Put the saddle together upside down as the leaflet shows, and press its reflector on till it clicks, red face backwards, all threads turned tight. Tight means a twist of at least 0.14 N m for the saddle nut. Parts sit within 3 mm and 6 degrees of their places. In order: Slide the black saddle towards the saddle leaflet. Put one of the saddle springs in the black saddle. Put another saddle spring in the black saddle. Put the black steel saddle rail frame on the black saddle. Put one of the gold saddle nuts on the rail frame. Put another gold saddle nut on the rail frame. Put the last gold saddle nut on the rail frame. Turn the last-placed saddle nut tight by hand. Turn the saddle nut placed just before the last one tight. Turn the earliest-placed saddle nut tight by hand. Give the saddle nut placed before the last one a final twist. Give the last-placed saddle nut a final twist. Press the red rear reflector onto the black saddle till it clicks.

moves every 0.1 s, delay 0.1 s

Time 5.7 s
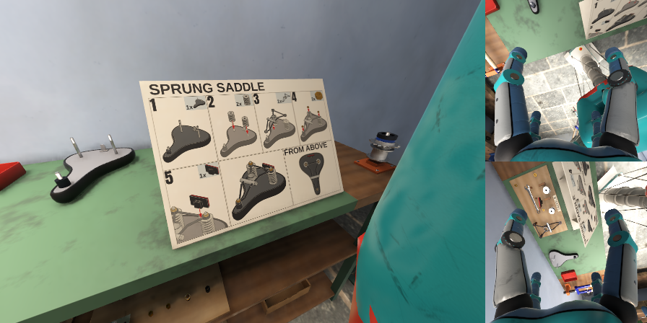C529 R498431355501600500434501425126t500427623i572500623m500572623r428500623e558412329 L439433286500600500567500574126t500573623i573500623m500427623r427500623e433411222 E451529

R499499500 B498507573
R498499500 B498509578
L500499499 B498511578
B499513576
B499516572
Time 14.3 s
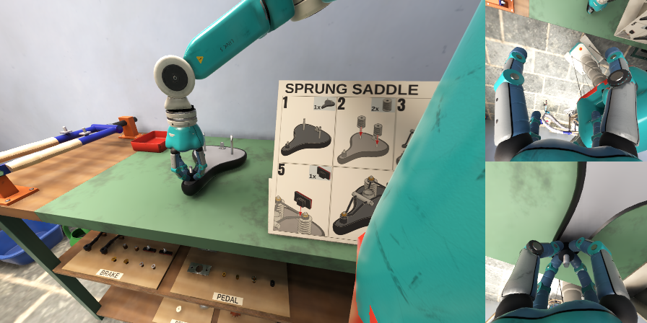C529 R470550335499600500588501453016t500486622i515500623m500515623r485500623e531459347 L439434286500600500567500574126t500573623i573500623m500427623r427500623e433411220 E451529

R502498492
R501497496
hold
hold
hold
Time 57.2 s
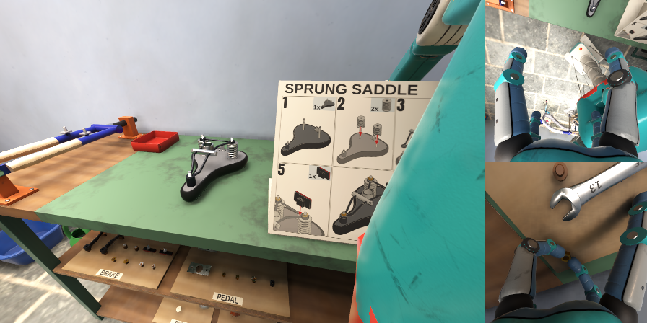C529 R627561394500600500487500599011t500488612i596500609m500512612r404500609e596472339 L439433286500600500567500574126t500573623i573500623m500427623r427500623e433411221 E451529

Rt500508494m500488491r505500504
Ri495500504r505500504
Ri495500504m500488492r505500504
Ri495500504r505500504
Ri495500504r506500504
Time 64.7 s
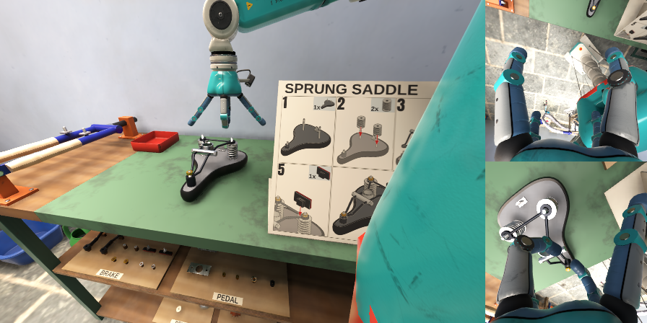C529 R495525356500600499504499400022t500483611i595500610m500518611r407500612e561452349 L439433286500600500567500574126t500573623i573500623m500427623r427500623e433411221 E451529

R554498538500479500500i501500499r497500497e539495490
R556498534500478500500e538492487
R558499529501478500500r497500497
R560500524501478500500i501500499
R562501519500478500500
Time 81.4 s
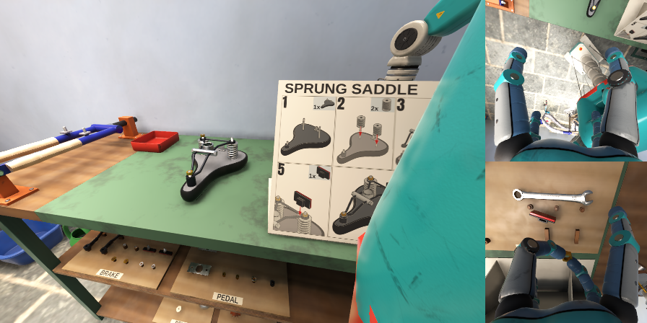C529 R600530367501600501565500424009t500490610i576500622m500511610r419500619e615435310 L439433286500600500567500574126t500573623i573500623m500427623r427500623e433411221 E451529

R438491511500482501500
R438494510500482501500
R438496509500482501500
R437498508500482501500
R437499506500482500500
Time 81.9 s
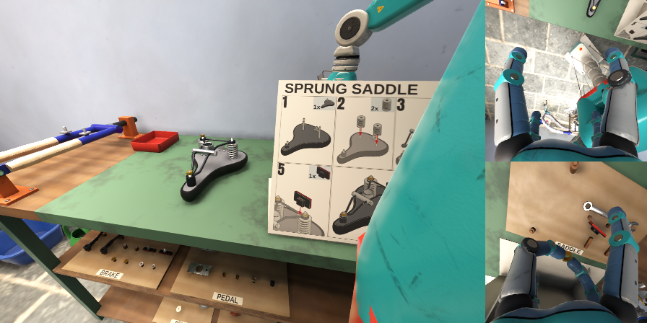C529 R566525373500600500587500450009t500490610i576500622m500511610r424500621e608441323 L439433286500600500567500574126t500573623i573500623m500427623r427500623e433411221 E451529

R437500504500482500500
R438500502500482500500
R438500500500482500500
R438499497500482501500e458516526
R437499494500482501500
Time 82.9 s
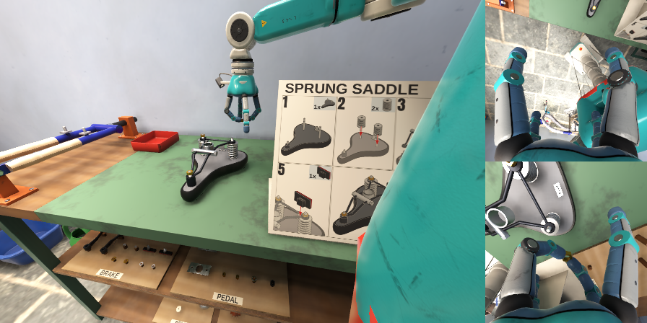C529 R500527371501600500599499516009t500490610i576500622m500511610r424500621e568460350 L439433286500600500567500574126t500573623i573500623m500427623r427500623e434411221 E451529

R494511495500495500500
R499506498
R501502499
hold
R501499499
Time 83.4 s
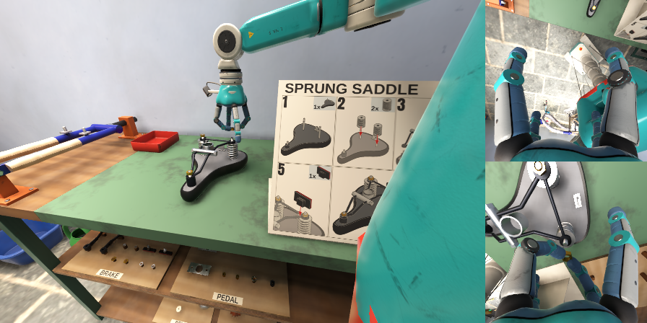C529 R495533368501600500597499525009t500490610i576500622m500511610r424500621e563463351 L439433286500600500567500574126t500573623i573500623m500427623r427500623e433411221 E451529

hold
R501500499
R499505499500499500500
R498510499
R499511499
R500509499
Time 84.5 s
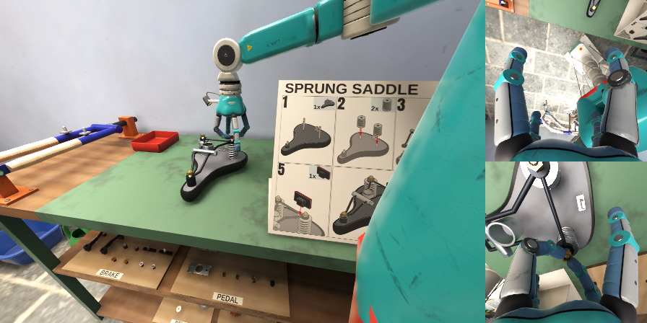C529 R494539368501600500597499525009t500490610i576500622m500511610r424500621e561467351 L439433286500600500567500574126t500573623i573500623m500427623r427500623e433411221 E451529

R501502499
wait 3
Rt500503498m500494497
R501499499t500500501m500499500
R501498499t500498500m500501500
R501497500t500497500m500503500
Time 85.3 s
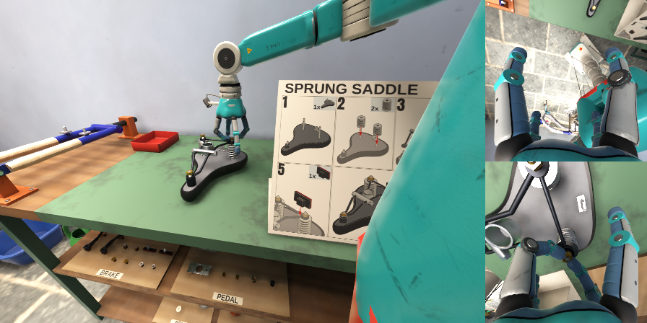C529 R494540368501600500597499525009t500489610i576500622m500511610r424500621e561467351 L439433286500600500567500574126t500573623i573500623m500427623r427500623e433411221 E451529

R501493500t500496499m500504499
R500488499i501500499m500503500r499500499
R500484499t500498500i505500498r495500498
R500483499t500498501i512500493m500502501r488500493
R501487500i512500493r488500493
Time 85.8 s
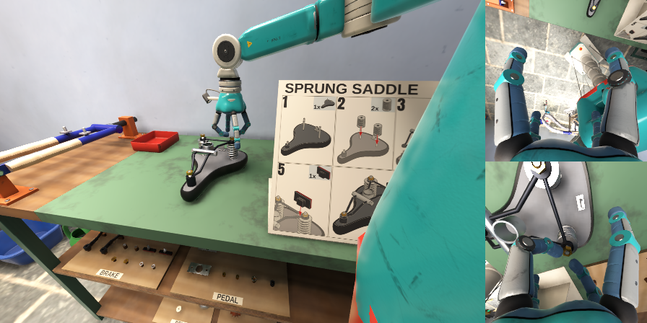C529 R494536368501600500597499525017t500485610i577500621m500515610r423500621e562465351 L439433286500600500567500574126t500573623i573500623m500427623r427500623e433411221 E451529

R501492500i513500491r489500493
Ri510500492m500501501r493500495
R500498499i507500494r494500496
Ri504500496r495500496
Ri503500498r496500497
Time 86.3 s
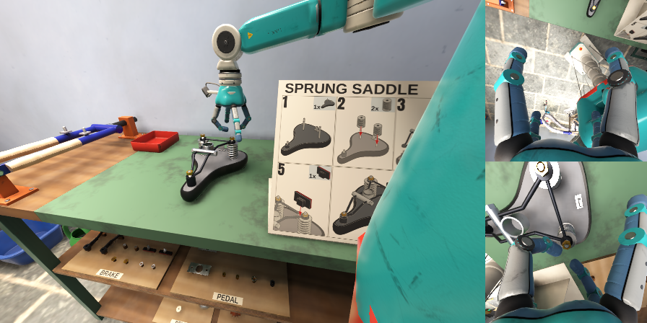C529 R494533368501600500597499525020t500483611i593500611m500517611r408500612e562464351 L439433286500600500567500574126t500573623i573500623m500427623r427500623e433411221 E451529

Rr497500498e498496500
Re497491500
Re497486499 Le500500500
Re495485499
Re494486499
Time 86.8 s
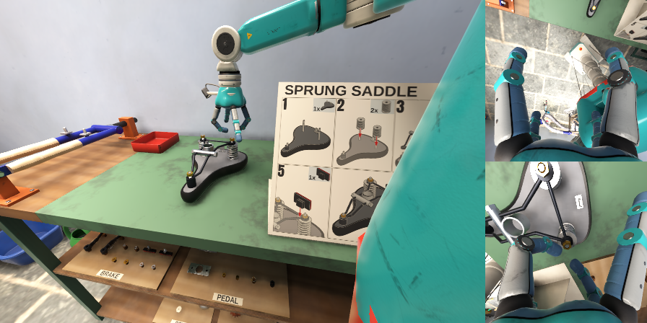C529 R494533368501600500597499525020t500483611i597500608m500517611r403500608e561461350 L439434286500600500567500574126t500573623i573500623m500427623r427500623e433411220 E451529

Re495483498
R500498499e494485498
Re496488498
hold
hold
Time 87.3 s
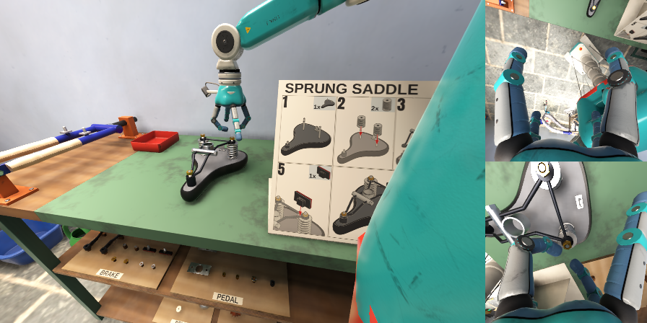C529 R494533368501600500597499525020t500483611i596500609m500517611r404500609e558452350 L439433286500600500567500574126t500573623i573500623m500427623r427500623e434411221 E451529

R501499500
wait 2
Rt500498502i499500501m500502502r501500501
Rt500487510i494500505m500512509r506500505
Rt500472514i486500510m500532514r514500510
Rt500454511i480500512m500545511r520500512
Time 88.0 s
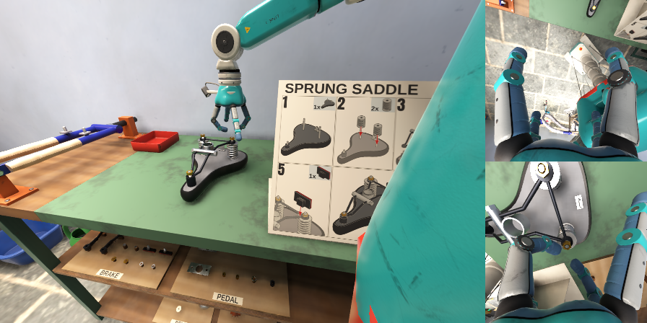C529 R494533368501600500597499525027t500480614i595500610m500520614r405500610e558452350 L439433286500600500567500574126t500573623i573500623m500427623r427500623e433411221 E451529

Rt500458503i482500510m500541504r518500510
Rt500471498m500529498
hold
Rt500496499
hold
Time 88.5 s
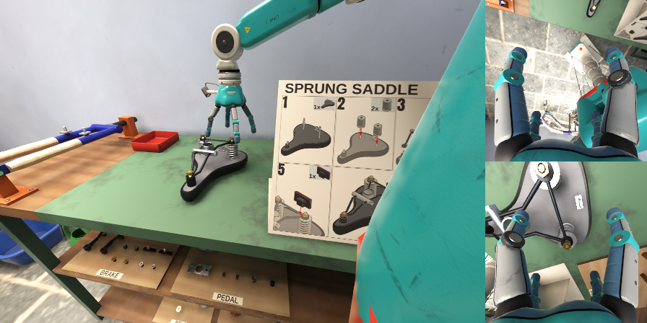C529 R494533368501600500597499525126t500428624i574500623m500571624r426500623e558452350 L439433286500600500567500574126t500573623i573500623m500427623r427500623e433411221 E451529

R501498499500499500500t500508499i492500500m500493499r508500500
R501498499500496500500t500512500i487500500m500488500r513500500
R500498499500492501500t500511500i488500500r512500500
R500498500500487501500t500509500i489500500m500490500r511500500
R501498500501480500500t500506500i489500500m500490500r511500500
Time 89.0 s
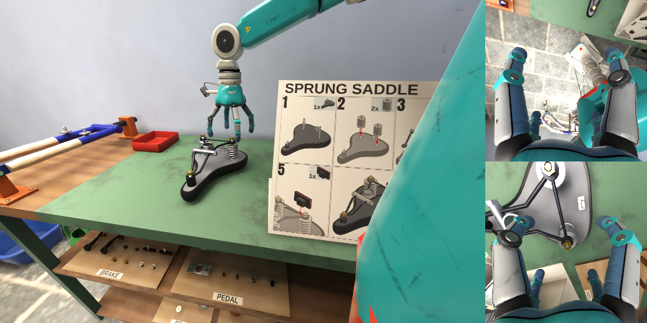C529 R494533368500600500594500534109t500439623i560500623m500561624r440500623e558452350 L439433286500600500567500574126t500573623i573500623m500427623r427500623e433411221 E451529

R501497500501472500500t500505500i489500500m500490500r511500500
R500497499500466500500t500505500i489500500m500490500r511500500
R500498500500462500500t500506500i489500500m500490500r511500500
R500499500500461500500t500508500i488500500m500489500r512500500
R500501500500461500500t500508500i488500500m500489500r512500500e499500500
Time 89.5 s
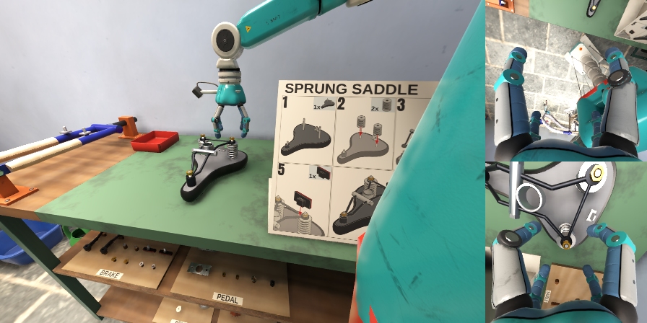C529 R494532368500600500559500581085t500448624i545500623m500546624r455500623e559453350 L439433286500600500567500574126t500573623i573500623m500427623r427500623e433411221 E451529

R501501499500460500500t500509500i488500500m500488500r512500500
R500501499500460500500t500508500i488500500m500488500r512500500
R501501500500460500500t500511500i487500500m500487500r513500500
R501501500500460501500t500512500i488500500m500486500r512500500
R501501500500461501500t500513499i494500499m500493499r506500499
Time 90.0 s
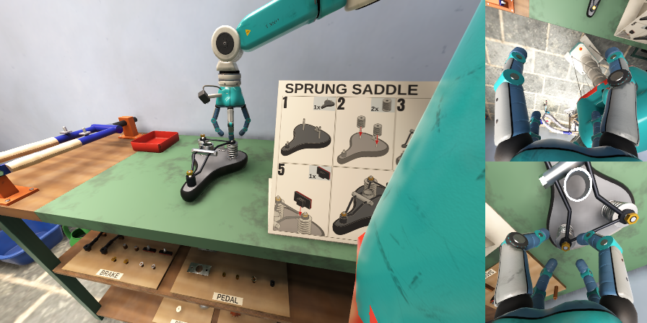C529 R494533368500600500487500599053t500463624i527500624m500529624r473500624e559455350 L439433286500600500567500574126t500573623i573500623m500427623r427500623e433411220 E451529

R501501499501462500500t500513499i495500499m500493499r505500499
R500500499501466500500t500503499i495500498m500495498r505500498
R500500499500472500500t500504498i489500496m500488496r511500496e498499500
R501500500500479500500t500504500i500500501m500499500r500500501
R500499500500486500500t500503501
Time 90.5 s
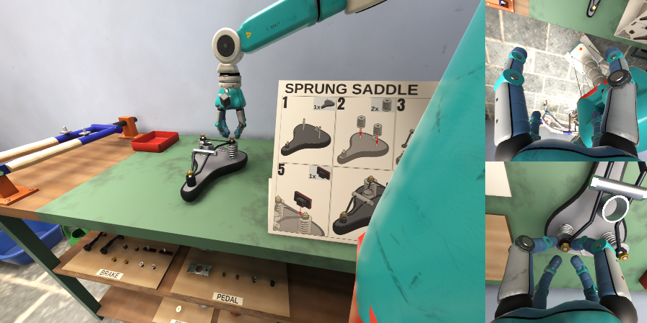C529 R494534368500600500432500573029t500475622i516500621m500517621r484500621e559456350 L439433286500600500567500574126t500573623i573500623m500427623r427500623e433411220 E451529

R501499499500492500500t500502501
R501499499500496500500t500501500i498500499m500498500r502500499
R501499500500498500500t500502500i501500500m500501500r499500500
hold
R500498499
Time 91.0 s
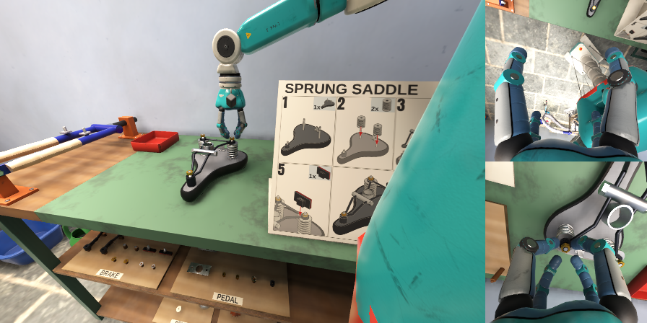C529 R494535368500600500424500564027t500479623i520500623m500519623r480500623e559456350 L439433286500600500567500574126t500573623i573500623m500427623r427500623e433411221 E451529

hold
hold
R501502499t500505500i495500500m500496500r505500500
R502506499
R502506499i496500500r504500500
R501504499t500503499i494500498m500495499r506500498
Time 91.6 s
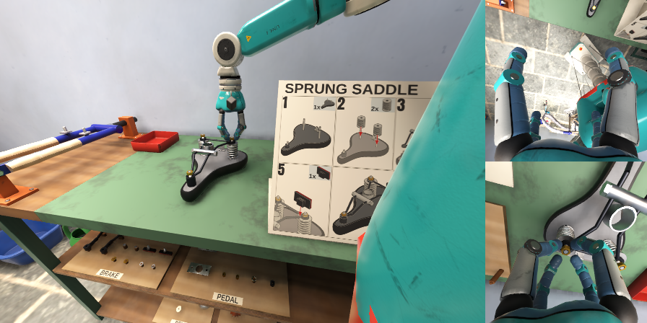C529 R494537368500600500424500565021t500484623i517500623m500518623r483500623e559457350 L439433286500600500567500574126t500573623i573500623m500427623r427500623e433411221 E451529

Rt500503500i496500500m500498500r503500500
Rt500504500i495500500m500496500r505500500
Rt500504501m500497501r499500501
Rt500504500i495500500m500496500r499500500
Rt500505500i500500499m500496500
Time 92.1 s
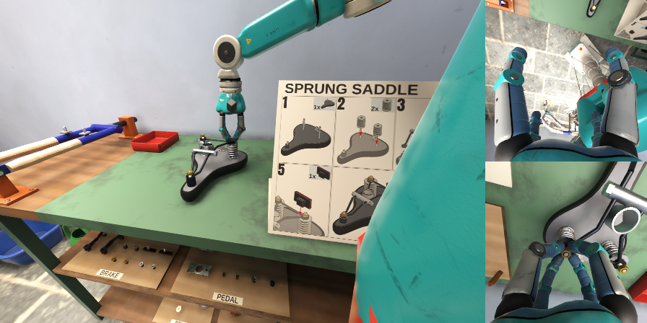C529 R494537368500600500424500565012t500488623i512500624m500513623r486500624e559457350 L439433286500600500567500574126t500573623i573500623m500427623r427500623e433411221 E451529

Rt500502499i497500499m500497499r504500499
Rt500505497i492500496m500493496r509500496
R500499500500504500500
R500499500500524500500t500503498i494500497m500495497r505500498
R500499500500546500500
R501498500500556500500
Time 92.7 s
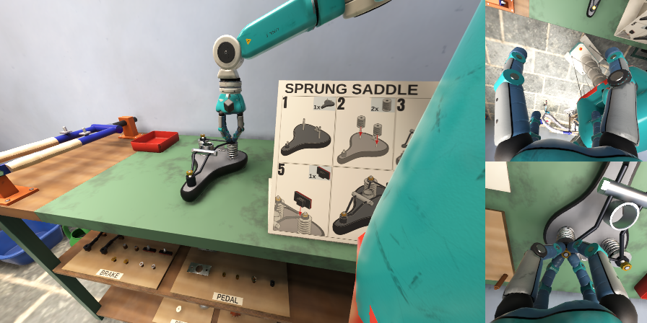C529 R494537368500600500435500576009t500489623i511500623m500512623r487500623e559457350 L439433286500600500567500574126t500573623i573500623m500427623r427500623e433411221 E451529

R501498500500558500500e500494499
R501499500500558500500t500504498r506500498
R501499499500558500500i493500497m500494498
R501498499500558500500m501494497r506500497
R501498500500558500500i492500496m501494497
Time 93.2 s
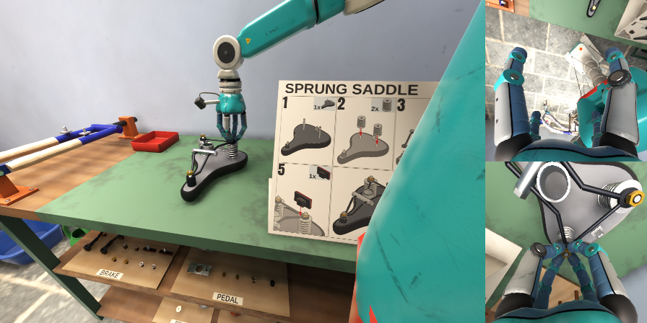C529 R494538368500600500536500593010t500489623i512500623m500512623r487500623e558456350 L439433286500600500567500574126t500573623i573500623m500427623r427500623e434411221 E451529

R501499499500558500500m501494497e499495499
R501498499500559500500
R501498499499559500500
R501498499499558501500
R501498499500558500500
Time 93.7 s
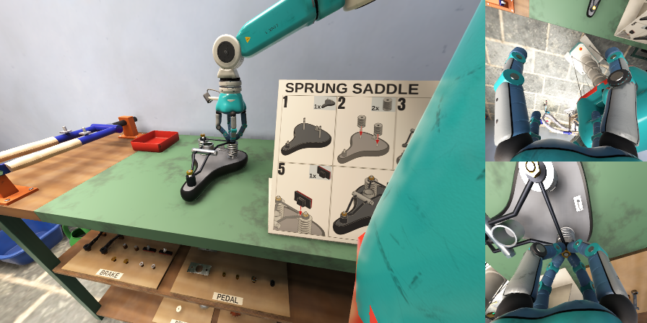C529 R494537368500600500599500510010t500489623i512500623m500512623r487500623e557454350 L439433286500600500567500574126t500573623i573500623m500427623r427500623e434411221 E451529

R501498498500558500500e498494499
R500498498500558500500m501494497
R500498499499558500500m501494497
R500498499499558500500m502494497
R500498499500558500500m502494497
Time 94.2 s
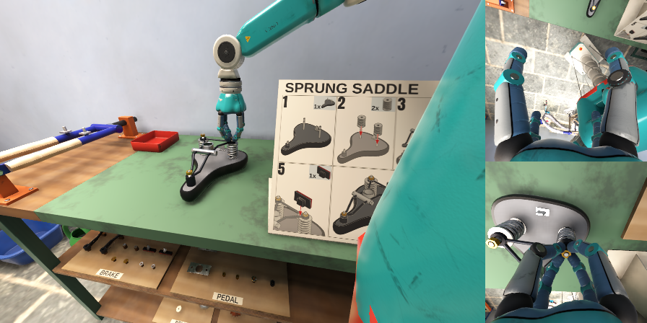C529 R494537368500600500555500416010t500489623i511500623m500512623r487500623e557453350 L439433286500600500567500574126t500573623i573500623m500427623r427500623e434411221 E451529

R500498499500558500500m502494497e496494499
R500498499500558500500m502494497
R499498499500559500500m502494498
R499498499500559500500m502494498
R499498499499558500500m502494498
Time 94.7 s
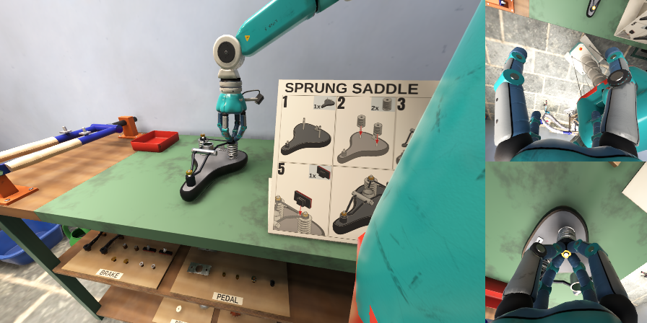C529 R494537368500600500450500413010t500489623i512500623m500512623r487500623e555450349 L439433286500600500567500574126t500573623i573500623m500427623r427500623e434411221 E451529

R500498500499555501500t500503498i494500497m501496497r504500498
R500498500500539500500t500501499i498500499m500499499r502500499e497495499
R500497500500518500500t500499500i501500500m500501500r499500500
R500497500500485500500t500498500i502500500m500502500r498500500
R500496500501456500500t500497500i503500500m500504500r497500500
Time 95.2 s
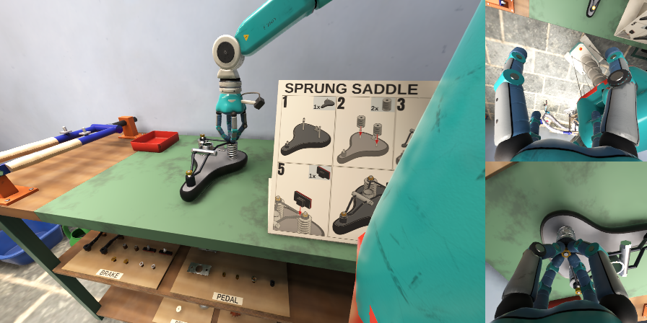C529 R494537368500600500403500475011t500488623i513500624m500513623r486500623e554449349 L439433286500600500567500574126t500573623i573500623m500427623r427500623e434411221 E451529

R501496500501443500500t500496500i504500500m500505500r495500500
R502497499500440500500t500495499i504500499r497500500
R501497499500440500500t500497500i503500500
R501498499501441500500e501500500
R501498500501441500500
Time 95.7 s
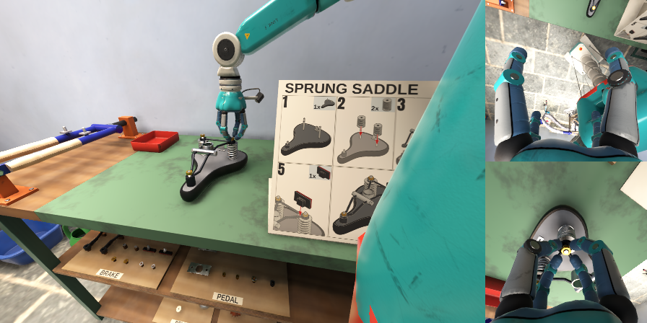C529 R494536368500600500468500405022t500482623i517500623m500517623r482500623e556451349 L439433286500600500567500574126t500573623i573500623m500427623r427500623e434411221 E451529

R500498499500441500500
R501499499500441500500
R501499500501440500500
R501499500501440500500
R500498499500441500500e501501500
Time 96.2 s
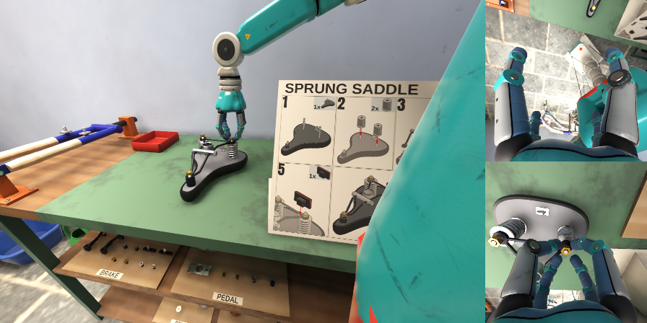C529 R494536368500600500571500430022t500482623i518500623m500518623r482500623e557453350 L439433286500600500567500574126t500573623i573500623m500427623r427500623e433411220 E451529

R501499499500441500500
R500498499500441501500
R501499499500441500500
R501499500501441500500e501501500
R501499500501441500500
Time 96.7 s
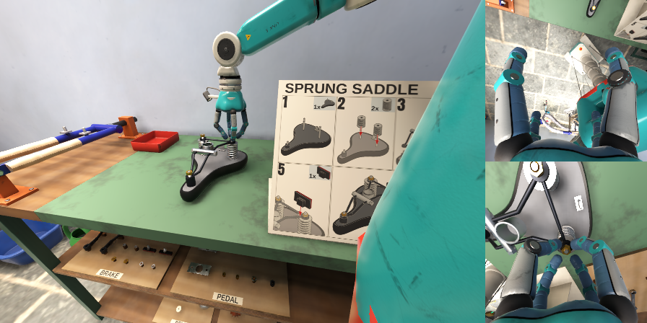C529 R494536368500600500594500533022t500482623i518500623m500518623r482500623e558455350 L439433286500600500567500574126t500573623i573500623m500427623r427500623e433411221 E451529

R500498499500440500500
R501499499500440500500
R501500500500441500500i499500500
R501501500500441500500t500504498i494500497m500495498r505500498e500501500
R500500499500441501500t500502500i498500500m500498500r502500500
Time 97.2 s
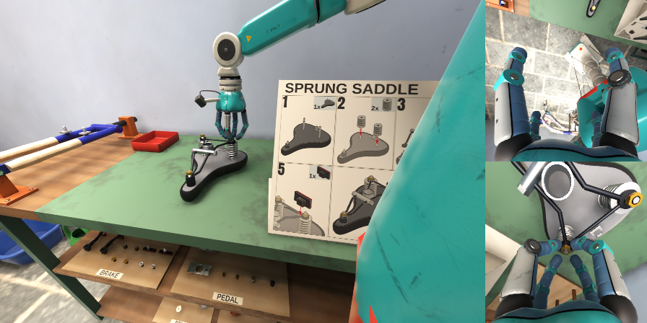C529 R494536368500600500511500599022t500482623i518500623m500518623r482500623e559456350 L439433286500600500567500574126t500573623i573500623m500427623r427500623e434411221 E451529

R500500499501441500500t500503499i495500498m500496498r504500498
R501501500501445500500t500503499i495500498m500496498r505500498
R501500499500465500500t500500501i501500501m500501501r499500501
hold
R501499499500498500500t500498501i503500502r497500502
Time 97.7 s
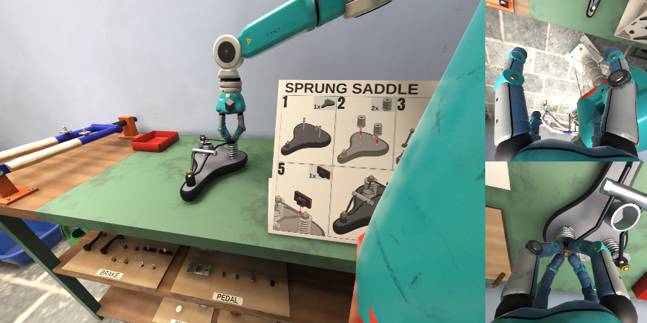C529 R494537368500600500425500566014t500486622i513500622m500513621r487500622e559458350 L439433286500600500567500574126t500573623i573500623m500427623r427500623e434411221 E451529

hold
Ri501500500
R500498500t500504500i495500500m500496500r505500500
Rt500505500i494500500m500495500
Rt500505500m500495500r506500500
Rt500505500i498500499m500495500
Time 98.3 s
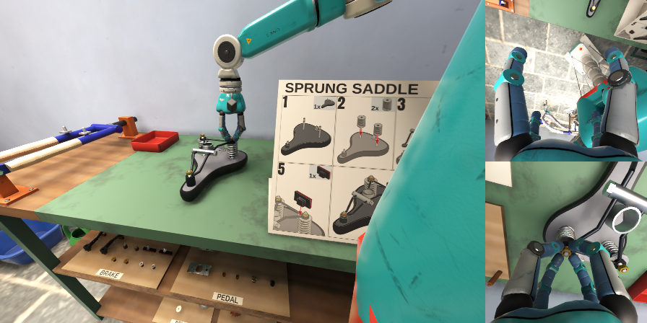C529 R494537368500600500423500564013t500487623i513500624m500513623r487500624e559458350 L439433286500600500567500574126t500573623i573500623m500427623r427500623e434411221 E451529

Rt500502499i496500498m500498499r504500498
Rt500505497i490500495m500493496r509500495
R501499499500504500500
R501500499500524500500
R501500499500546500500e497497500
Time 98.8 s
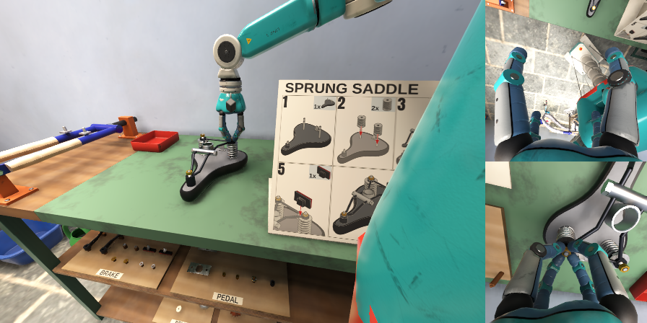C529 R494537368500600500428500570009t500489623i512500624m500511623r488500624e559458350 L439433286500600500567500574126t500573623i573500623m500427623r427500623e434411221 E451529

R501499499500556500500i491500496
R500499500499558500500
R501499500499559500500
R501499499500559500500e497497500
R501499499500558500500
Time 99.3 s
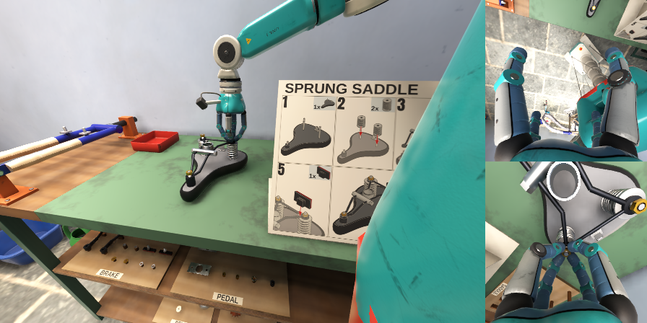C529 R494538368500600500526500597009t500489623i512500624m500511623r488500624e559457350 L439433286500600500567500574126t500573623i573500623m500427623r427500623e433411221 E451529

R501499499500558500500
R501499500500558500500
R501499500500558500500e498495499
R501499499499558500500
R500499499499558500500
